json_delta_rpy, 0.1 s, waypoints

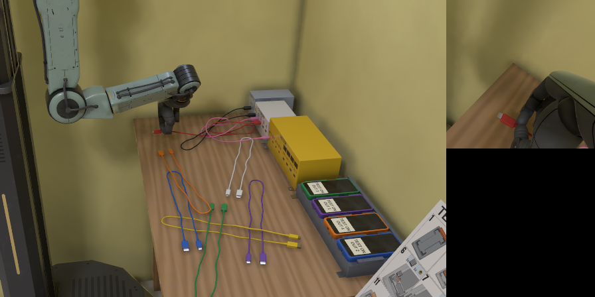R 340 160 39, -9 -3 -100, -7 100 -3, 0, tips 22 48 130, 25 64 131, 8 52 82, -13 50 73. Base. Camera 158 -1333 830, 22 84 -49, 97 -22 5

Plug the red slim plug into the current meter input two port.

{"arm": {"position": {"x": 8.8, "y": -5.6, "z": 11.0}, "rotation": {"roll": -0.7, "pitch": 0.6, "yaw": -7.0}, "grip": 0.01, "thumb": {"thumb_x": 1.9, "thumb_y": 11.5, "thumb_z": -6.5}, "index": {"index_x": 1.7, "index_y": -10.5, "index_z": -6.5}, "middle": {"middle_x": 0.0, "middle_y": 0.0, "middle_z": -1.1}, "ring": {"ring_x": 0.0, "ring_y": -0.1, "ring_z": -0.4}}, "base": {"forward": 0.2, "left": 0.0, "turn_left": 0.0}}
